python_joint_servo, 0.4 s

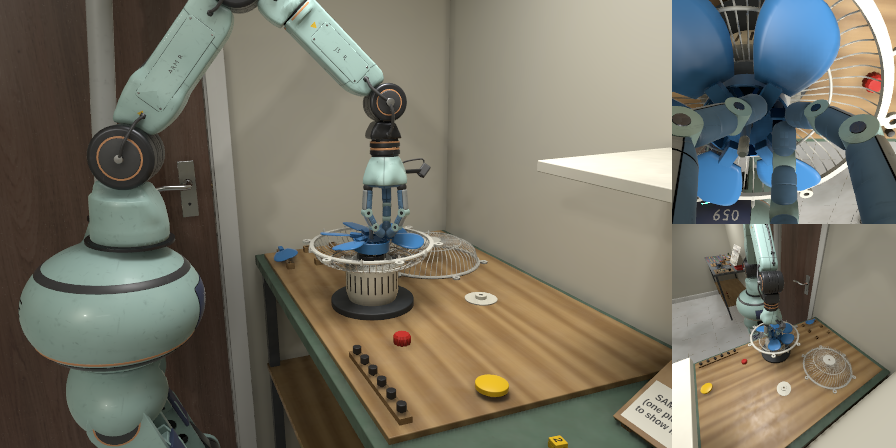R joints 13 26 105 -5 44 108, 457 -123 180, -3 -7 -100, -45 -89 8, 12, tips 0 -22 146, 8 5 146, -8 5 146. Torso joints 307. Base. Camera 18 -1115 494, 31 91 -27, 94 -33 -3
arm.servo_j([0.221, 0.454, 1.837, -0.079, 0.775, 1.877])
arm.gripper.move(0.012)
arm.move_thumb(0.000, -0.022, 0.146)
arm.move_index(0.008, 0.005, 0.146)
arm.move_middle(-0.008, 0.005, 0.146)
torso.move(0.307)
base.move(0.000, 0.000, 0.000)

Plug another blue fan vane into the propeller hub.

arm.servo_j([0.215, 0.480, 1.835, -0.113, 0.765, 1.909])
arm.gripper.move(0.024)
arm.move_thumb(0.000, -0.041, 0.151)
arm.move_index(0.009, 0.005, 0.146)
torso.move(0.306)
